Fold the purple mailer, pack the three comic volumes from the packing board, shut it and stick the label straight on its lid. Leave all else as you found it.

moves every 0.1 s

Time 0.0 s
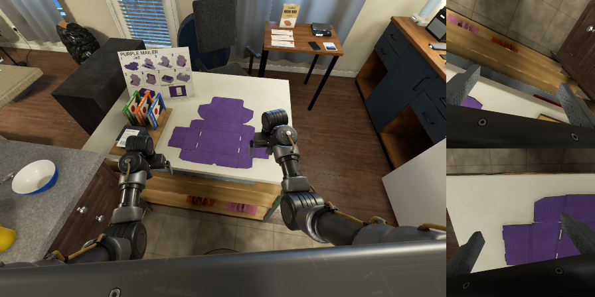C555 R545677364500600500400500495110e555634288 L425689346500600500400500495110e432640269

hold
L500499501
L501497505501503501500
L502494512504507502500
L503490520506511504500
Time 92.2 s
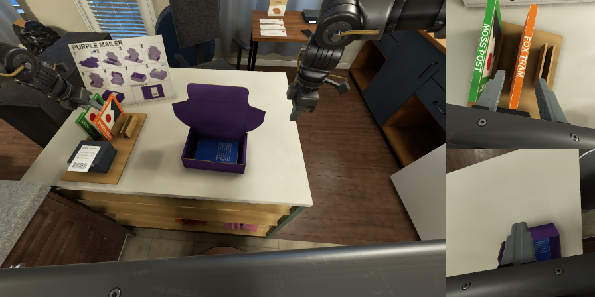C555 R556612356500600500487500401000e603524322 L370630389504591542600500491044e366551301

L500503502
L501521510
L502538517500499500500
L502535515
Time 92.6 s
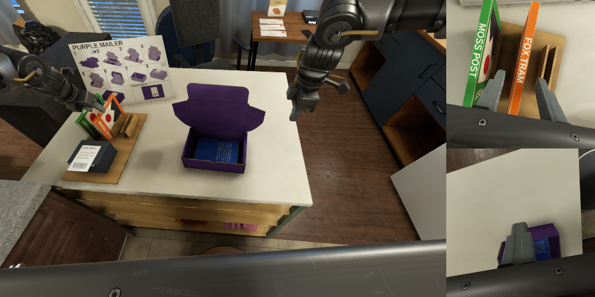C555 R556612356500600500487500401000e603523322 L371637393503591542600500492044e370555305

L501520509
L501506503501500500500
hold
hold
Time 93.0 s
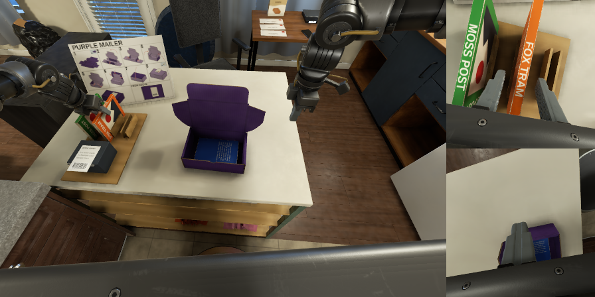C555 R556612356500600500487500401000e603524322 L371642395503591542600500492044e373559307

L500500500500500500460
L500501500500500500460
L500500500500500500460
L500499500500500500467
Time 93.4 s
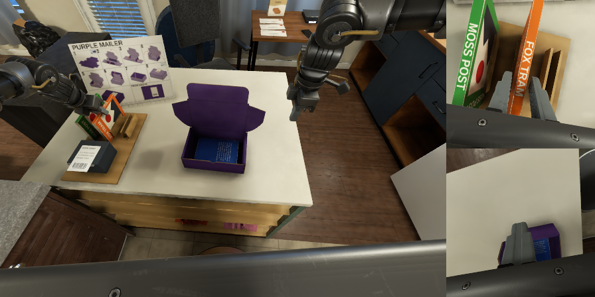C555 R556612356500600500487499401000e603523321 L371642395503591542600500492018e373559306

L500499500
hold
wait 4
L499499499
hold
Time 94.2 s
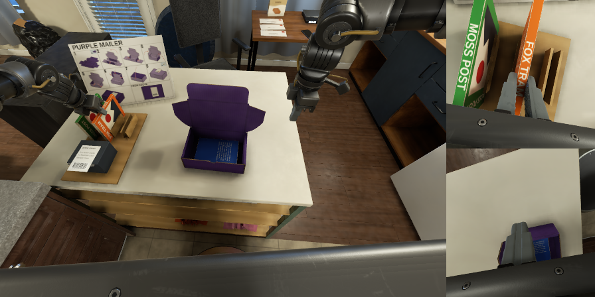C555 R556612356500600500487500401000e603523321 L371642395503591542600500492012e373559307

hold
hold
L501477499
L503455497
L511445490
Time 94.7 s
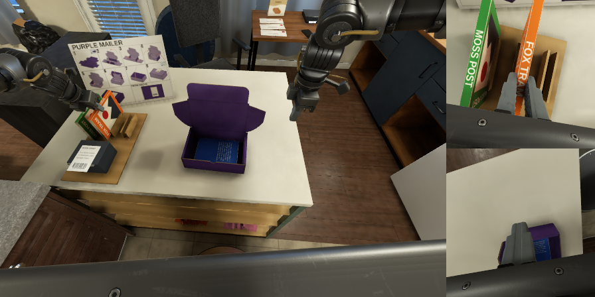C555 R556612356500600499487499401000e603523321 L371634394503591542600500492012e371554305

L521451482500501500500
L529465479501506500500
L532479481501512501500
L530491484502521501500
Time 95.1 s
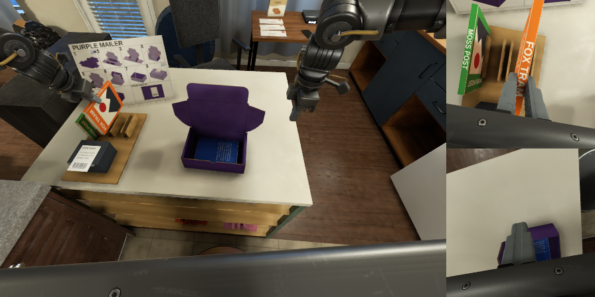C555 R556612356500600500487500401000e603524322 L381620387506590543599501484012e364546299

L529496488503527501500e491493489
L529499489503531502500e495496494
L531498489504531502500e497497496
L532499488504531502500
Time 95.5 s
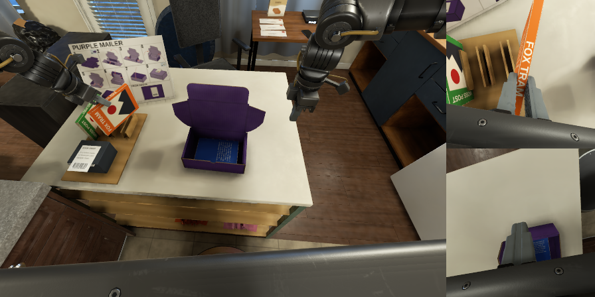C555 R556612356500600500487500401000e603524321 L393619383521589541584505447012e362544296

L532500489504531502500
L532499490504531502500
L532499491503531502500
L531499491503531502500
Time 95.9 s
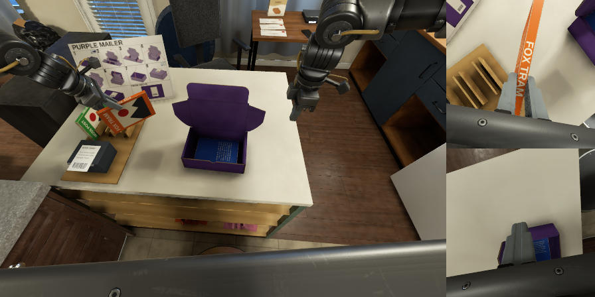C555 R556612356500600500487500401000e603523321 L406618378535588534554511416012e363543297

L532498491504531503500
L533499490506528503500
L537500488507525502500
L543501483510520502500
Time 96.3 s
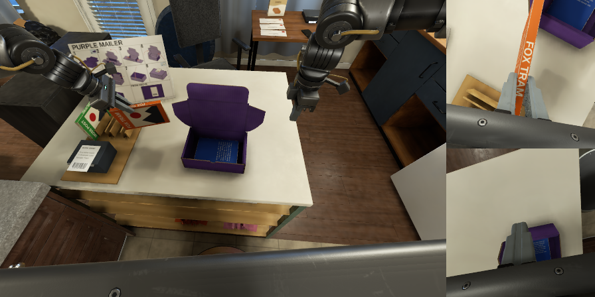C555 R556612356500600500487499401000e603523321 L419618374543587525516519403012e367541300

L548501478514515502500
L551502476516512502500
L552503476516511501500
L553504478515510501500e506506507
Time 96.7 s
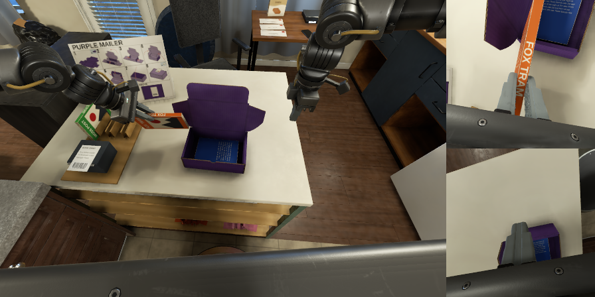C555 R556612356500600500487500401000e603523322 L440619365545582534497540408012e366544300

L553505480514509501500
L555505483513506500500
L555505486511503499500
L555504488509501499500
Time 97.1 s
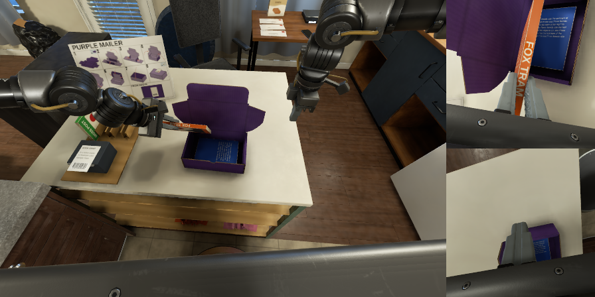C555 R556612356500600500487499401000e603524321 L462622358548575545489556418012e373548307

L556504489509500499500
L557505489509500498500e541513528
L554504489509500498500
L534502493
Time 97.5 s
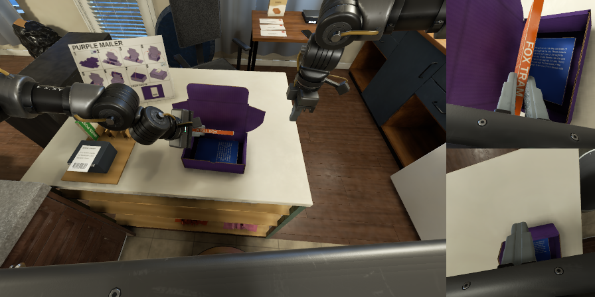C555 R556613356500600500487500401000e603524321 L484624354549569554490566425012e389554317

hold
hold
L498500499
L499500499
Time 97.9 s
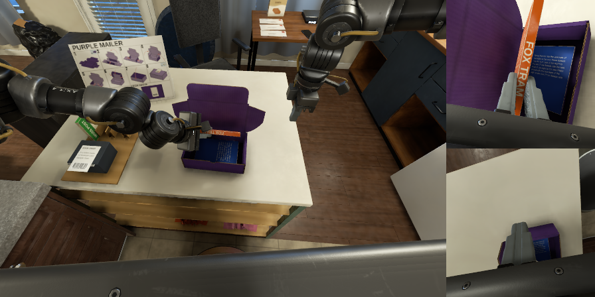C555 R556613356500600500487500401000e603524322 L488625353550568555490567426012e392555319

L500509502
L501526508501500499500
L500540512501501499500
L498546513
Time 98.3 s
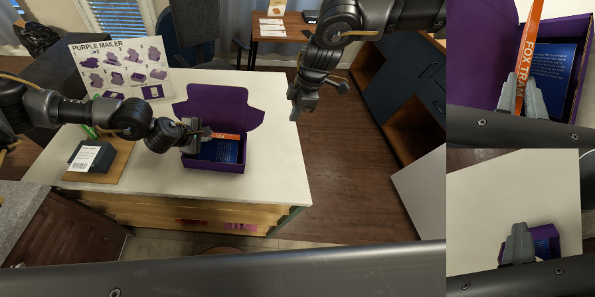C555 R556613356500600500487500401000e603524322 L488634356550567555490567426012e391564318

L498538511500501499500
L500525506
L501512504500500499523
L501505503499500500500
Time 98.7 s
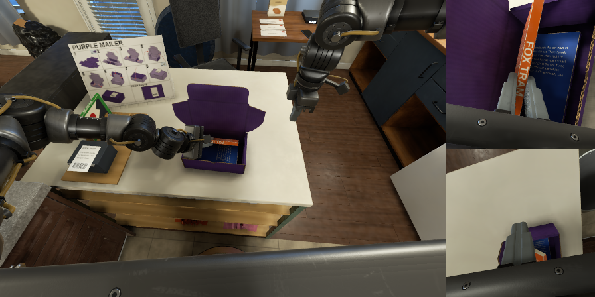C555 R556613356500600500487500401000e603524321 L488645359551567554490567426012e392573316

L500502502498499501540
L499501503497497503530
L500501505495496505538
L500501506494496506500
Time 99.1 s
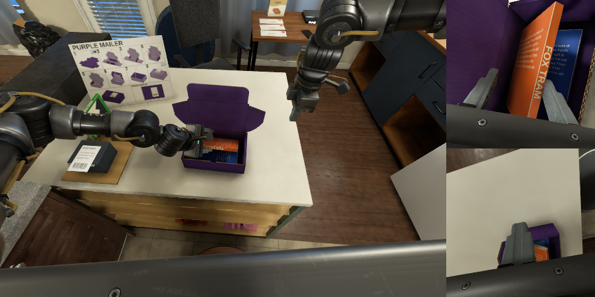C555 R556613356500600500487500401000e603524322 L488646360547571552490563423070e396571319

L501502506493496507530e522482513
L499504506492495508500
L499506505491495509517
L499509504490495510500
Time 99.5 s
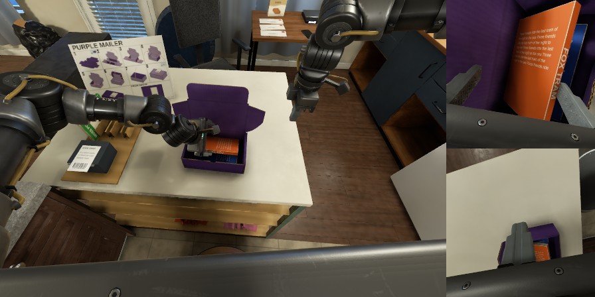C555 R556612356500600500487500401000e603524322 L487648363536581546489553416110e405565323

L499512502489495511500
L499516500488494512500
L498519498487495513500
L498520497487496513500
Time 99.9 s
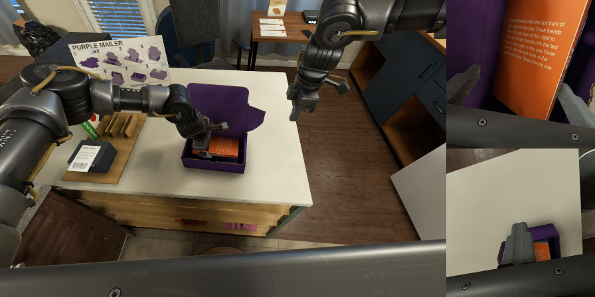C555 R556612356500600500487500401000e603524322 L487654363519592534488536408110e419563327

L498519497487497512500
L498518497488497511500
L499517498489498509500
L499516498490499505500
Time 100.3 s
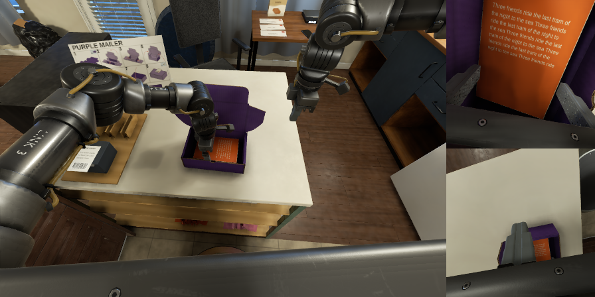C555 R556612356500600500487500401000e603524322 L486662362503598517488517402110e435565328

L500512497492500502500
L499506496495500501500
L499493495
L499475496
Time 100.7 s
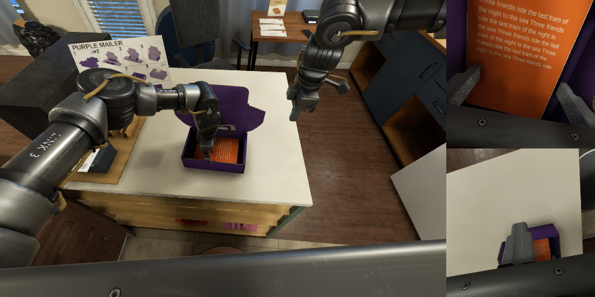C555 R556613356500600500487500401000e603524321 L486664360501600509488509401110e438567327

L499470497500500500500
L500481499
hold
hold
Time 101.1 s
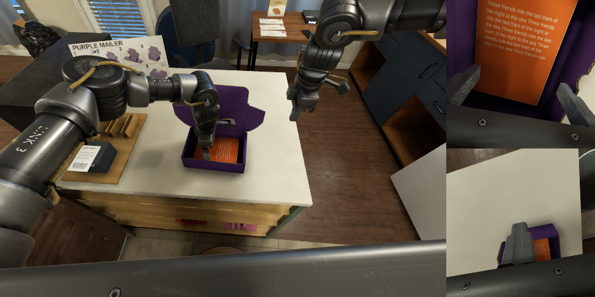C555 R556612356500600500487500401000e603524322 L486656360501600509488509401110e436561328

hold
hold
L500500499
hold
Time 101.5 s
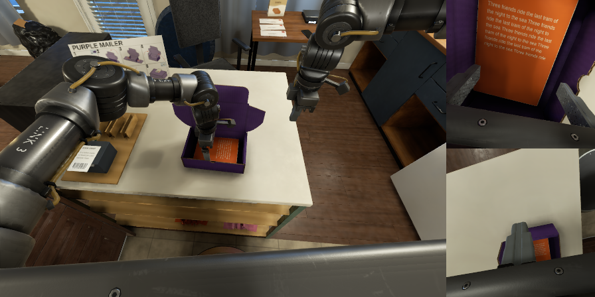C555 R556612356500600500487500401000e603524322 L486656360501600509487509401110e436561328

L500501499
hold
hold
hold
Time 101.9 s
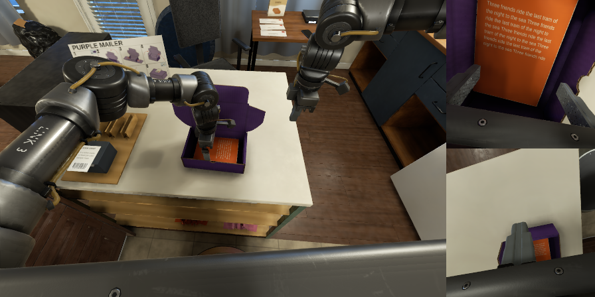C555 R556613356500600500487500401000e603524321 L486657359501600509487509401110e436562328

L493476497
L484455494500498500500
L469454493501490499500
Re500500500 L455468493502481497500e449475495
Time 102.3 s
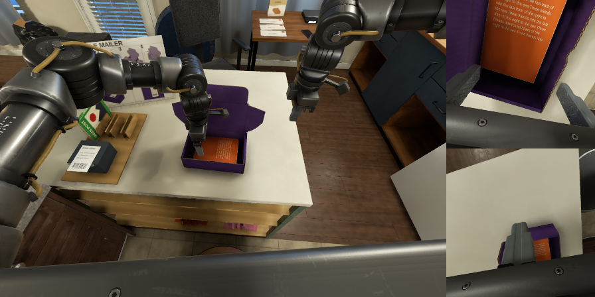C555 R556613356500600500487500401000e603524322 L477642357501599510496510401110e427553328

L444479495502476497500e442477491
L439482497502475497460
L439485500502476496460
L440486504503477495460
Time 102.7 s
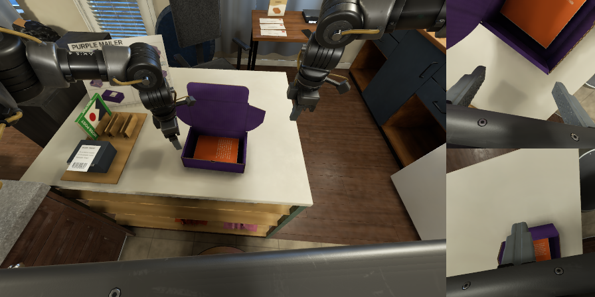C555 R556612356500600499487499401000e603523321 L453634357503599515531513406089e403545323

L440490508503477494460
L439491512504476493463
L439492514505476493500
L439492514505477493500
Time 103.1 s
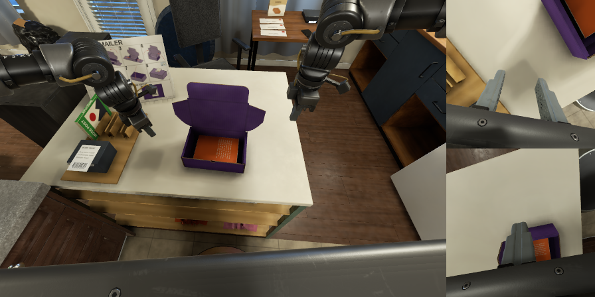C555 R556612356500600500487500401000e603523321 L429631362506597522561514422044e382546313

L438491515505476493500e458499468
L438491515505476493500
L438491516505476493500
L438492515505476493500
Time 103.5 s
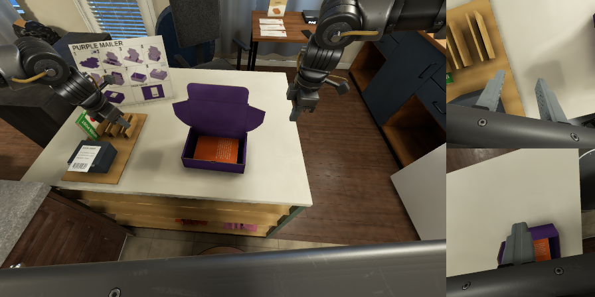C555 R556613356500600500487500401000e603524322 L404628369507595531585511448044e366547301

L439491515505476493500
L438492515505476493500
L441492515506476492500
L443494516505476493500
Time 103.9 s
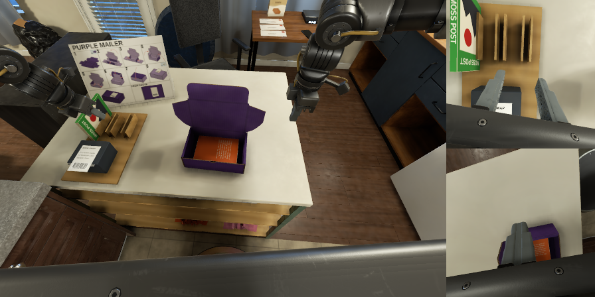C555 R556613356500600500487500401000e603524322 L379625375506592539598503480044e358549291

L445499521504482495500
L447506527502491498500
L453512530501497500500
L458516532e528506534
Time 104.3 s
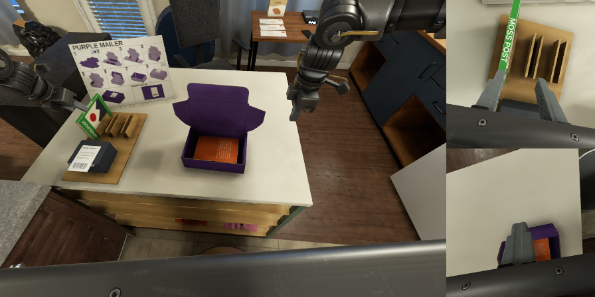C555 R556612356500600500487500401000e603524322 L359628386504591542600499493044e361552295

L471513524
L486504513
L498500503
hold
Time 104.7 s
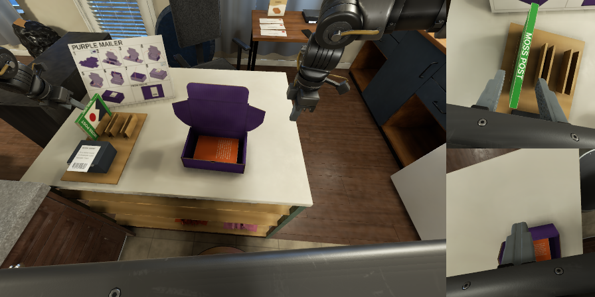C555 R556612356500600500487500401000e603523321 L353630390503591542600500492044e368553302

hold
hold
hold
L501500502
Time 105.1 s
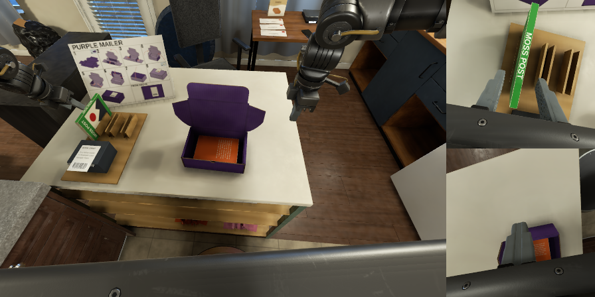C555 R556612356500600500487499401000e603523321 L353630390503591542600500492044e368553302

L501500502
hold
hold
L500520509
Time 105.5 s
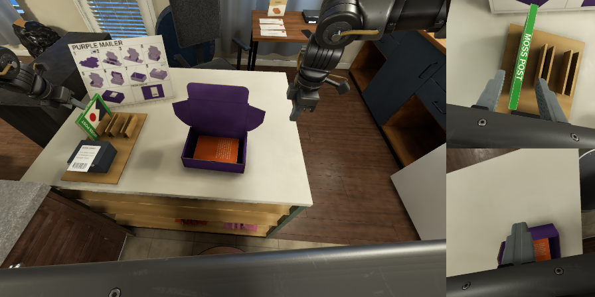C555 R556612356500600500487500401000e603523322 L353630391503590542600500492044e369553303

L500538517
L502536517e538530527
L501520511e524518515
L500506504
